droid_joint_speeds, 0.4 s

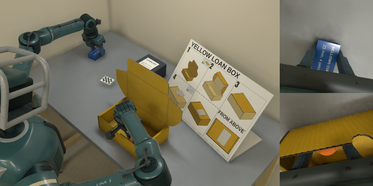R joints 108 20 -102 107 -89 73 -112, 433 -8 24, 23 9 -97, -33 94 1, 68. L joints 113 67 -122 56 99 -73 17, 513 625 20, 22 13 -97, 50 -87 0, 48. Torso joints 252. Base. Camera 89 -740 1006, 33 66 -67, 90 -44 0

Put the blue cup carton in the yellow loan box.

[0.25, 0.03, 0.18, -0.12, 0.33, 0.21, -0.18, 0.39, 0.00, 0.00, 0.00, 0.00, 0.00, 0.00, 0.00, 0.65, 0.000, 0.000, 0.000, 0.000]
